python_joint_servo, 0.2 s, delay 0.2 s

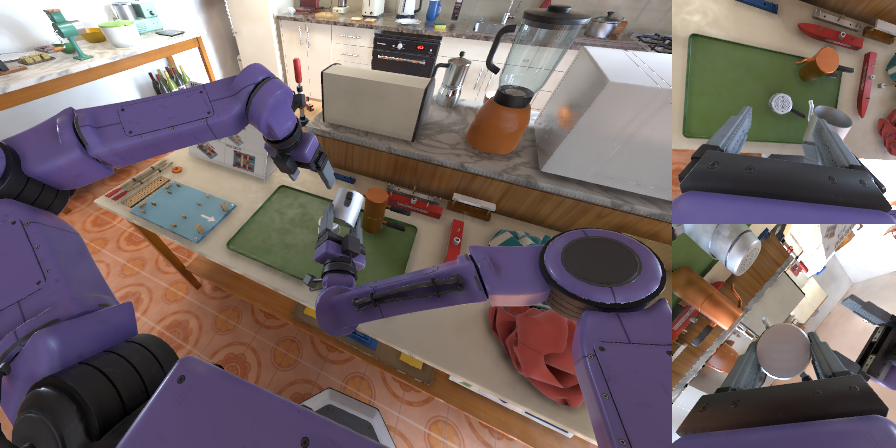R joints 102 -4 63 110 -36 115 -64, 480 143 221, 95 29 4, -26 78 57, 65. L joints 135 61 62 112 79 87 17, 519 232 283, 36 -16 -92, -12 -99 12, 86. Torso joints 667. Base. Camera 123 27 630, 62 23 -76, 34 -94 0
right.servo_j([1.778, -0.065, 1.100, 1.920, -0.633, 2.009, -1.110])
right.gripper.move(0.065)
left.servo_j([2.359, 1.060, 1.084, 1.947, 1.385, 1.519, 0.288])
left.gripper.move(0.086)
torso.move(0.667)
base.move(0.000, 0.000, 0.000)

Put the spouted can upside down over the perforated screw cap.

right.servo_j([1.678, -0.061, 1.241, 1.881, -0.588, 2.108, -0.982])
right.gripper.move(0.055)
left.servo_j([2.434, 1.480, 1.042, 2.177, 1.230, 1.387, 0.011])
torso.move(0.668)
base.move(0.000, 0.000, 0.001)
